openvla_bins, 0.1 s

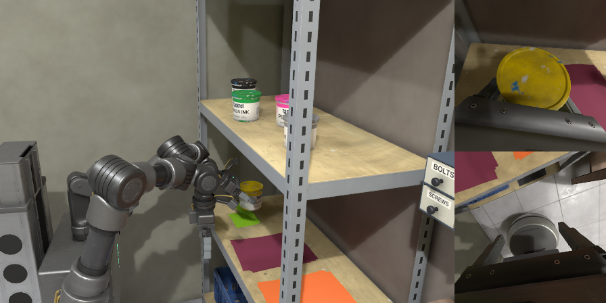R -66 274 1290, 0 95 33, 16 32 -93, 110. L 97 179 1749, 82 54 21, 3 33 -95, 88. Camera 1407, 0 -95 -33

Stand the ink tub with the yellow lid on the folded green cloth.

128 128 128 128 128 128 255 123 133 128 128 128 128 192
